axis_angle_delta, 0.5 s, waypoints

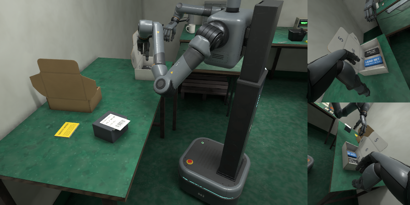R 566 -289 179, 2 17 -99, 15 97 17, 31, tips 17 23 123, 26 70 125, 6 71 125, -15 71 121. L 495 133 201, 2 -2 -100, -73 68 -3, 89, tips 16 6 124, 28 -99 125, 6 -100 125, -13 -40 66. Base. Camera -258 1156 662, 48 -70 -54, -83 -55 -2

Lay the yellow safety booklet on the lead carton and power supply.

right position: 0.0 -0.1 0.0; rotation: -0.85 -0.51 0.12 0.1; gripper: 3.1; thumb: 0.0 0.0 0.0; index: 0.0 0.0 0.0; middle: 0.0 -0.1 0.0; ring: 0.0 0.0 0.0
left position: -3.8 18.0 4.8; rotation: 0.01 0.04 1.00 18.5; thumb: 0.0 0.0 0.0; index: 0.0 0.0 0.0; middle: 0.0 -0.1 0.0; ring: 0.0 0.0 0.0
